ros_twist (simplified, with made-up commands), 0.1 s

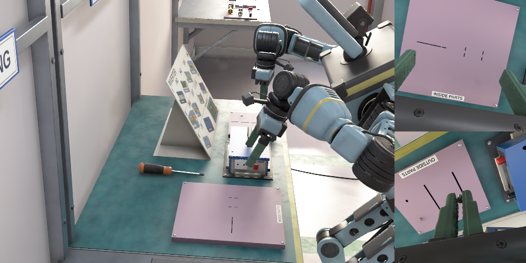R 387 -191 126, -1 0 -100, 20 98 0, 8. L 436 346 186, 43 0 -90, 0 -100 -1, 110. Base. Camera 482 1750 877, 6 -91 -41, -100 -8 3

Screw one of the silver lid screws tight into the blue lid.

right_twist: {linear: {x: -0.013, y: 0.134, z: -0.001}, angular: {x: 0.02, y: -0.02, z: 1.41}}
right_gripper: {position: 0.000}
left_twist: {linear: {x: 0.000, y: 0.000, z: 0.000}, angular: {x: 0.00, y: 0.00, z: 0.00}}
left_gripper: {position: 0.110}
cmd_vel: {linear: {x: 0.000, y: 0.000}, angular: {z: 0.00}}
